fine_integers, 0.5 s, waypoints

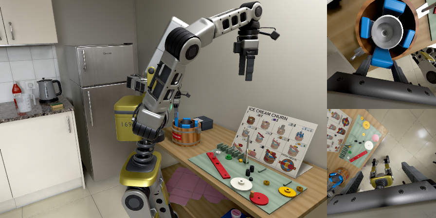R 391 -100 575, 0 0 -100, 0 -100 0, 110. L 94 549 195, 0 -1 -100, -1 -100 1, 54. Base. Camera 204 -955 712, -13 95 -30, 99 12 -2
39137,-10017,57527,-31412,18,-9,11000,9369,54866,19533,31281,-155,40,5435,0,0,0

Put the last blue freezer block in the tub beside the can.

39133,-10019,57528,-31411,18,-10,11000,9396,54854,14913,31282,-152,49,4435,-1,-1,-3
